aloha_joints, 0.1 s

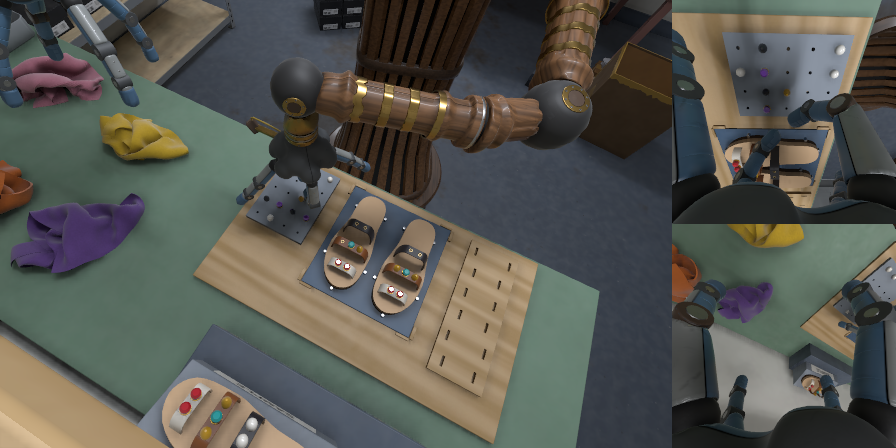R joints 93 92 -68 109 95 -95 -43, 555 -608 350, 28 1 -96, 47 87 14, 195, tips 0 -110 179, 109 0 179, 0 109 179, -109 0 179. L joints -6 78 -82 84 78 -97 114, 570 -256 109, 0 1 -100, -90 -44 0, 21, tips 0 21 163, 144 0 160, 0 -20 163, -146 0 157. Torso joints 265. Camera 945 -174 743, -42 0 -91, -13 99 6
[-0.102, 1.369, -1.437, 1.463, 1.353, -1.685, 1.992, 0.11, 0.000, 0.021, 0.163, 0.144, 0.000, 0.160, 0.000, -0.020, 0.163, -0.146, 0.000, 0.157, 1.626, 1.608, -1.179, 1.911, 1.659, -1.652, -0.753, 1.00, 0.000, -0.110, 0.179, 0.109, 0.000, 0.179, 0.000, 0.109, 0.179, -0.109, 0.000, 0.179, 0.265]

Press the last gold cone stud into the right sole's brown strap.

[-0.123, 1.342, -1.434, 1.461, 1.322, -1.680, 2.156, 0.11, 0.000, 0.020, 0.163, 0.147, 0.000, 0.157, 0.000, -0.020, 0.162, -0.145, 0.000, 0.158, 1.625, 1.608, -1.179, 1.911, 1.659, -1.652, -0.753, 1.00, 0.000, -0.110, 0.179, 0.109, 0.000, 0.179, 0.000, 0.109, 0.179, -0.109, 0.000, 0.179, 0.265]
